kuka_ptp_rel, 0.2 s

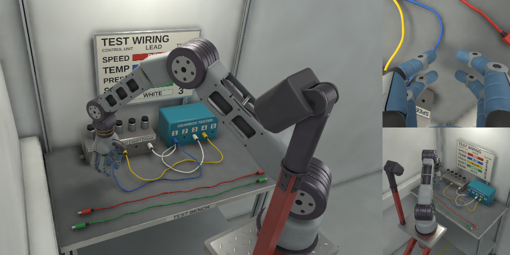R joints -31 50 85 0 48 -87, 752 325 94, -3 -2 -100, -47 88 -1, 27, tips 19 -22 147, 18 22 147, -18 21 147, -18 -22 146. Torso joints 535. Base. Camera -124 626 905, 67 -49 -56, -53 -84 10

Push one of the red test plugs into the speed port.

PTP_REL {A1 -2.45, A2 -0.66, A3 1.68, A4 -0.73, A5 -1.30, A6 -10.89}
GRIP(27.7)
